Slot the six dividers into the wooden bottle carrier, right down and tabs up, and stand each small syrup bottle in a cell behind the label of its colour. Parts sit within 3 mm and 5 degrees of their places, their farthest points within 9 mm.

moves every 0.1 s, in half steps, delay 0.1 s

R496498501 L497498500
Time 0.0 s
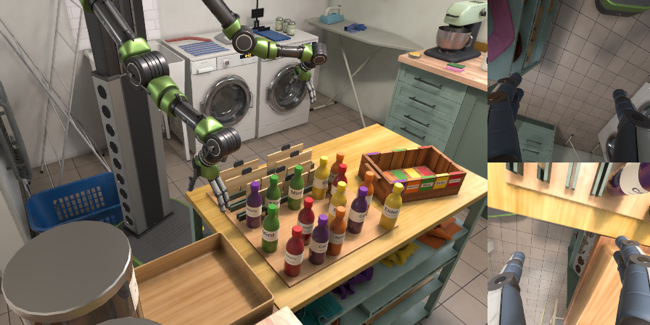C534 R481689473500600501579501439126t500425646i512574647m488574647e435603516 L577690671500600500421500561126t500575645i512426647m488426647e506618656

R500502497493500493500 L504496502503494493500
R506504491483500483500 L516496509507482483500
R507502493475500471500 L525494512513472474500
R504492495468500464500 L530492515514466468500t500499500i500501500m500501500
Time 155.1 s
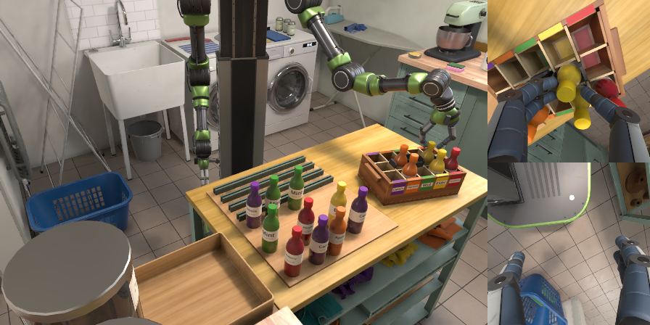C534 R459793633501600491516491402126t500425646i512574647m488574647e455663667 L682677539493600502596507473034t500526645i512475646m488475647e613639606

hold
L500498500
hold
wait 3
L492470498
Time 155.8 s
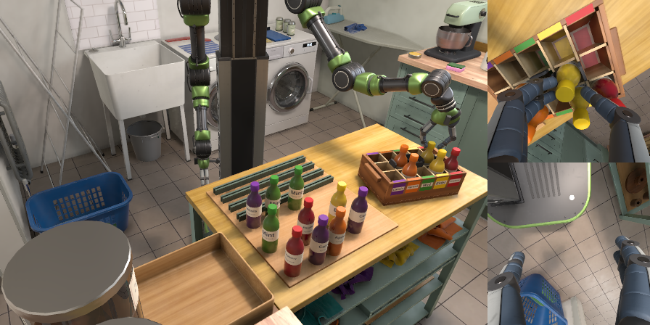C534 R459793633501600491516491402126t500425646i512574647m488574647e455663667 L683677539493600502596507473034t500526645i512475646m488475647e613639605

L484444490498502500500t500502500i500498500m500499500
L454434465494504501500
L424446438489508502500i500499500m500499500
L396466415487510503500
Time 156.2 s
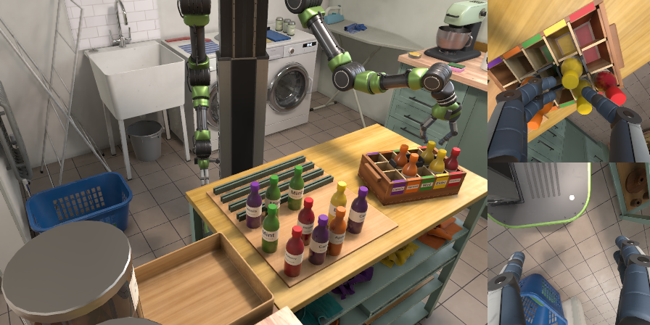C534 R459793633501600491516491402126t500425646i512574647m488574647e455663667 L680670536493600500596507472036t500528645i512474646m488474647e613638604

L384480404487510503500
L379488401487510503500
L379492401485510503500
L379494401485510505500
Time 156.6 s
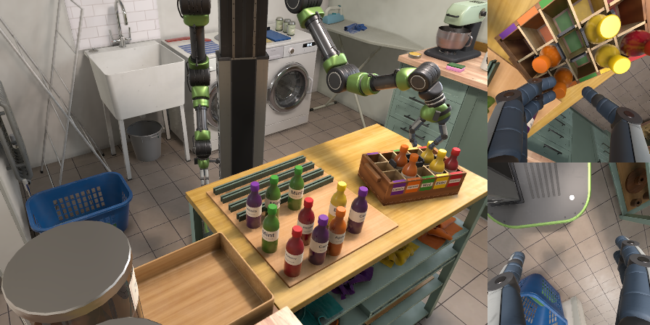C534 R459793633501600491516491402126t500425646i512574647m488574647e455663667 L662667521491599494594506466037t500528645i512474646m488474647e606639599

L379496401485512505500
L379496401485512505500
L379498401485512505500
L381498402485510505500
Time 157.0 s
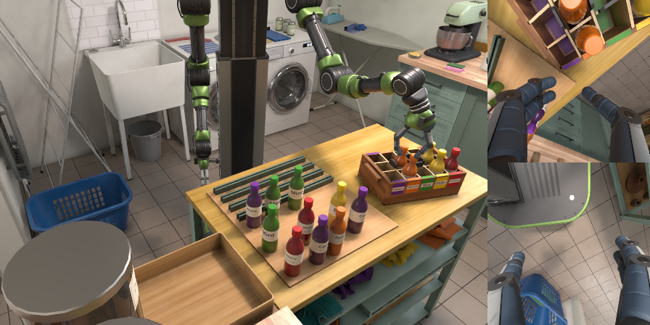C534 R459793633501600491516491402126t500425646i512574647m488574647e455663667 L644667505489598487591505460037t500528645i512474646m488474647e599638594

L381498402486510507500
L381496400486510507500
L381498402486512507500
L381498402485512505500
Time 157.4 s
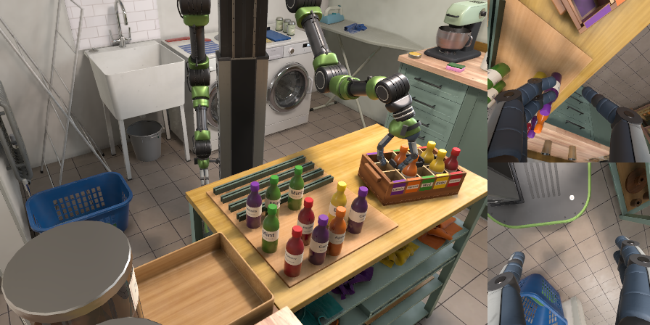C534 R459793633502600491516491402126t500425646i512574647m488574647e455663667 L625667489484597480589505455037t500528645i512474646m488474647e592635588

L382500404485510505500
L394504413487510505500
L411510429488508506500
L441510454
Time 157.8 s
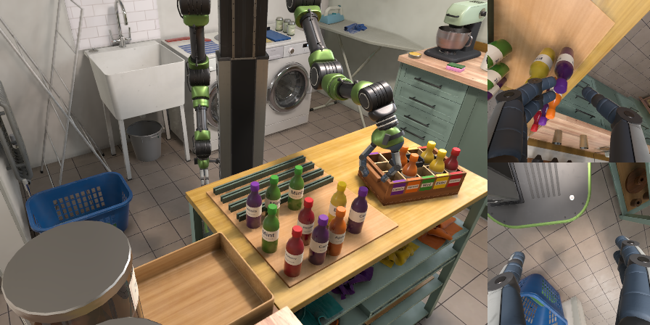C534 R459793633502600491516491402126t500425646i512574647m488574647e455663667 L608667474481595475586504449037t500528645i512474646m488474647e585629581

L468506477
hold
hold
hold
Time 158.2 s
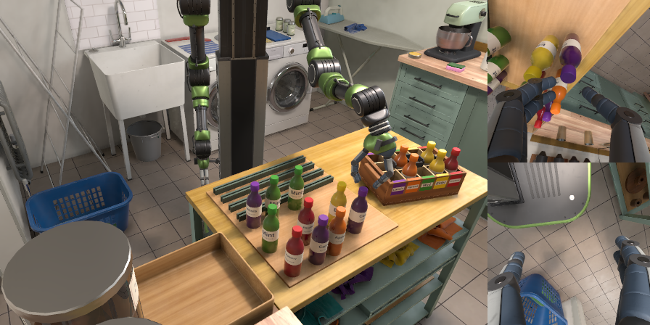C534 R459793633502600491516491402126t500425646i512574647m488574647e455663667 L602668470479594473585504448037t500528645i512474646m488474647e583626579

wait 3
L502498502
hold
hold
L501514504
L499530506500502500500t500496500i500504500m500505500
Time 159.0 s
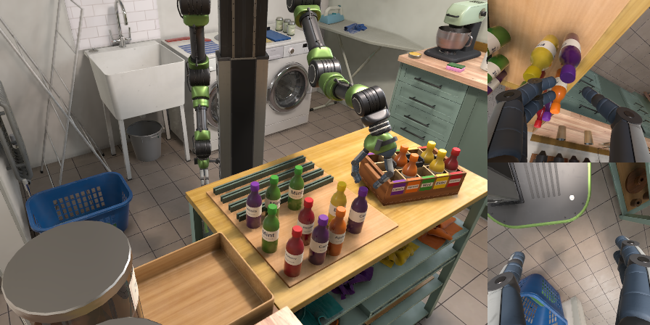C534 R459793633502600491516491402126t500425646i512574647m488574647e455663667 L602668470479594473585504448037t500528645i512474646m488474647e583626579

L499548506i500505500m500506500
L499552506t500496500
L499540504t500496500i500505500m500506499
Lt500496500i500505500m500506499
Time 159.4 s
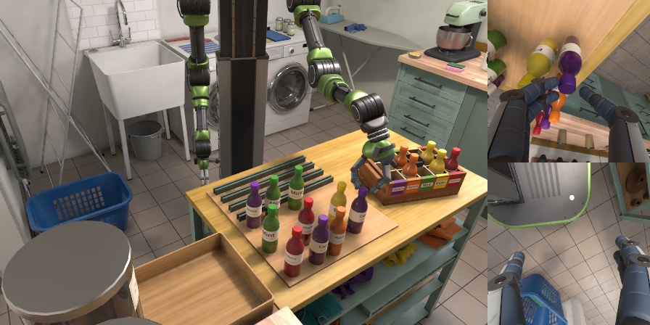C534 R459793633502600491516491402126t500425646i512574647m488574647e455663667 L602675470478594473585504447028t500524645i512478646m488479647e583627579

Lt500496500m500501500
Lt500496500i500505500
Lt500496500i500499500
Lt500497499i500503499m500504499
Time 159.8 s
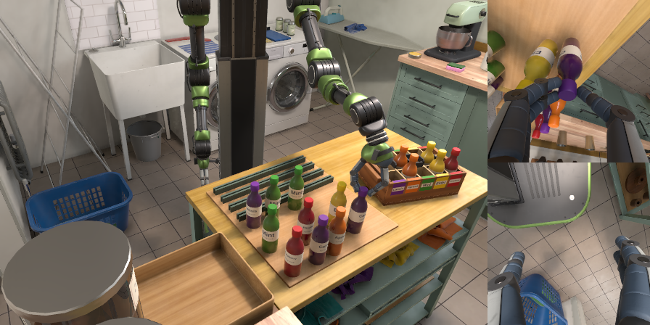C534 R459793633502600491516491402126t500425646i512574647m488574647e455663667 L602677470478594473585504447021t500519645i512482647m488480647e582627580

Lt500489495i500511496m500512496
Lt500481491i500518493m500519493
L502494502t500479490i500520492m500520492
L503472505
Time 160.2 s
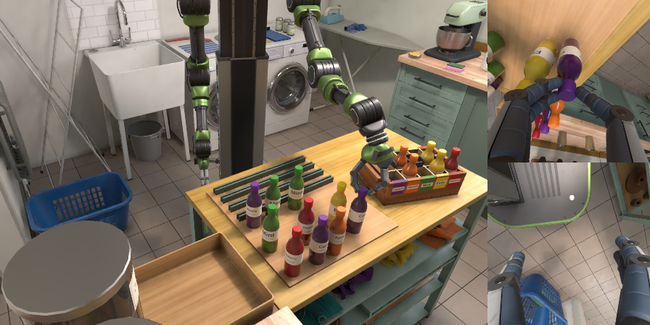C534 R459793633502600491516491402126t500425646i512574647m488574647e455663667 L602677470478594473585504447017t500517644i512483646m488482646e582627579

L507444508
L513408515i500518493
L523380526
L539372548500500500500
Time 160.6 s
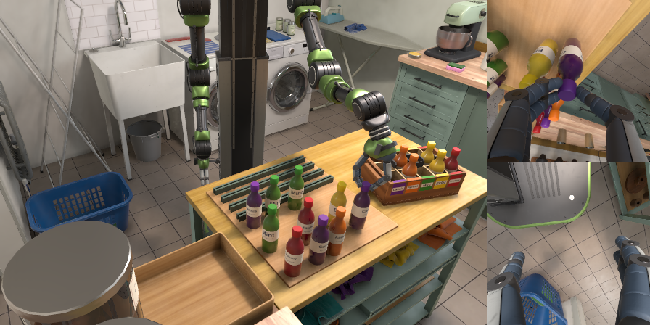C534 R459793632501600492516491402126t500425646i512574647m488574647e455663667 L603671471479594473585504447017t500517644i512483646m488482646e583628580

L555384566
L570408581502500500500
L582434592504500501500
L589456598
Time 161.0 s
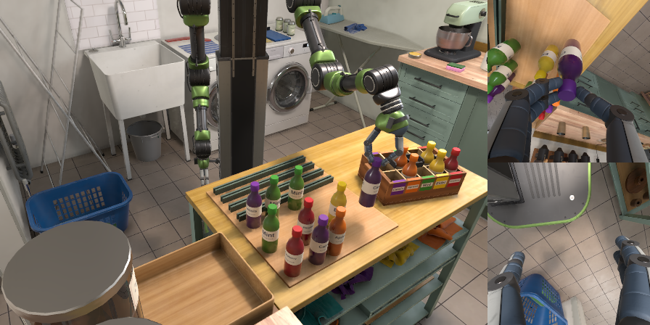C534 R459793633502600491516491402126t500425646i512574647m488574647e455663667 L612654480479594473585504447017t500517644i512483646m488482646e587630583

L592470602504500499500
L593482605
L593488607504500499500
L595492607
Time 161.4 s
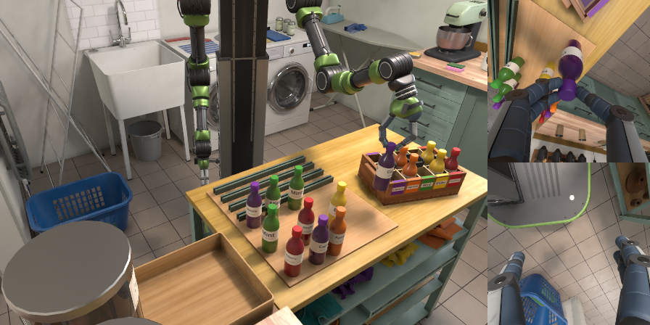C534 R459793633501600491516491402126t500425646i512574647m488574647e455663667 L627651495479595475585505447017t500517644i512483646m488482646e593635589

L592496602
L580500592502500500500
L565504574502500500500
L540504550
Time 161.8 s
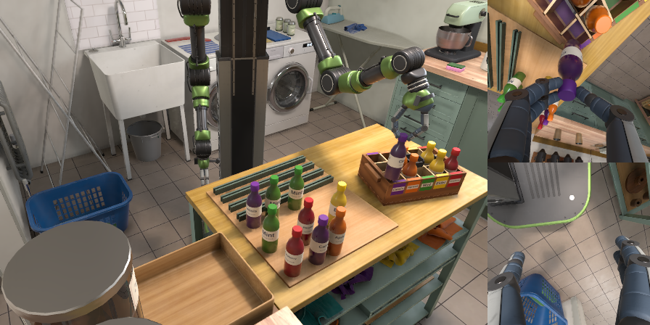C534 R459793633501600491516491402126t500425646i512574647m488574647e455663667 L641652510479595476585506447017t500517644i512483646m488482646e600640597

hold
hold
hold
hold
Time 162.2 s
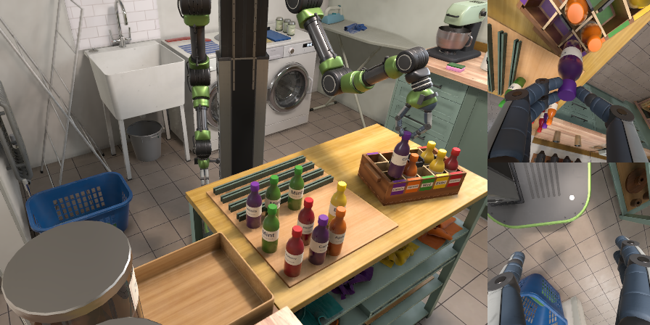C534 R459793633501600491516491402126t500425646i512574647m488574647e455663667 L645653515479595477585506447017t500517644i512483646m488482646e602642601

hold
hold
hold
L497490505
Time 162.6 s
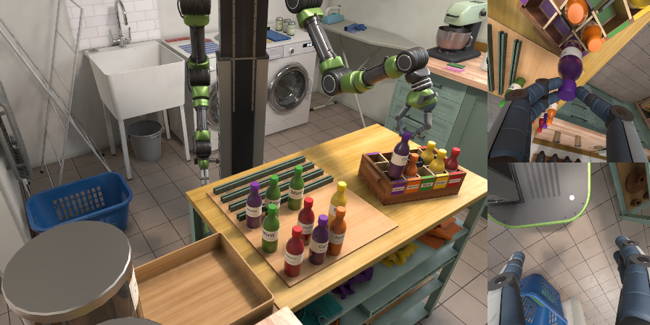C534 R459793633501600491516491402126t500425646i512574647m488574647e455663667 L645653515479595477585506448017t500517644i512483646m488482646e602642601

L495490505
hold
hold
hold
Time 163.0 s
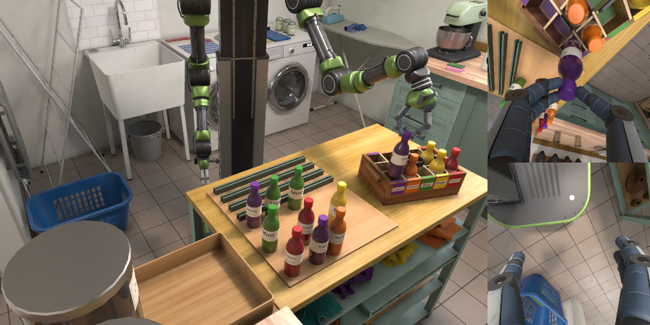C534 R459793633501600491516491402126t500425646i512574647m488574647e455663667 L645653515479595477585506448017t500517644i512483646m488482646e602642601

L495492503
L493496503
L493512503498500498500
L495532503
L495562503
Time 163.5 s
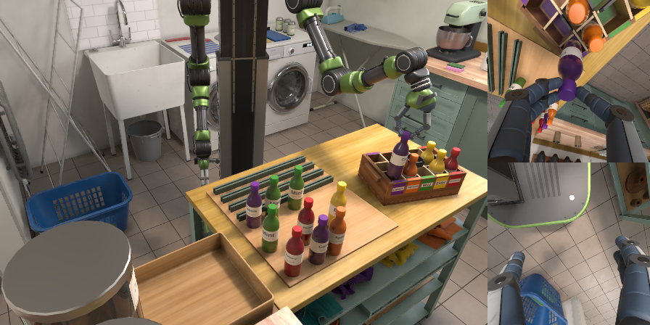C534 R459793633501600491516491402126t500425646i512574647m488574647e455663667 L644654515479595477585506448017t500517644i512483646m488482646e601643601

L497584503
L497594503
L497588503
L497568503
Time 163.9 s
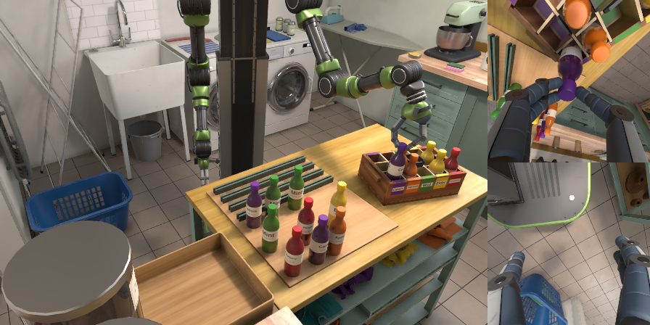C534 R459793633501600491516491402126t500425646i512574647m488574647e455663667 L644666515480595477585505447017t500517644i512483646m488482646e599647605

L497552503t500485494i500514494m500515494
L497528503t500495498i500505498m500505498
Lt500501500i500499500m500499500
Lt500502500i500498500m500498500
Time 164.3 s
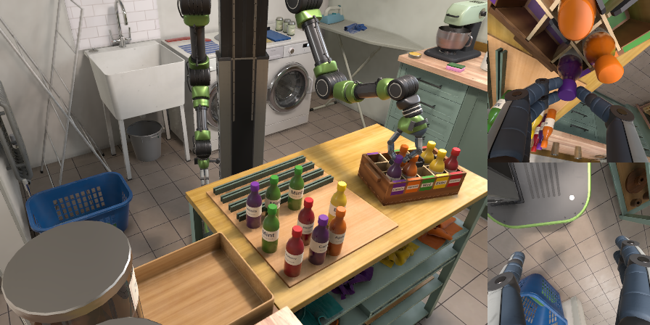C534 R459793633501600491516491402126t500425646i512574647m488574647e455663667 L644677515480595476585505447018t500517644i512483646m488482646e597649608

Lt500503500i500497500m500497500
Lt500504500i500496500m500496500
Lt500505500i500495500m500496500
Lt500504501
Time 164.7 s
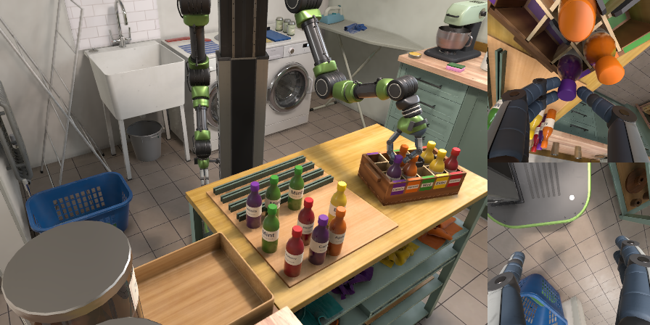C534 R459793633502600491516491402126t500425646i512574647m488574647e455663667 L644677515480595476585505448025t500521644i512479646m488478647e597649608

hold
hold
L496474501t500501500
L489452495502502500500t500502500i500498500m500498500
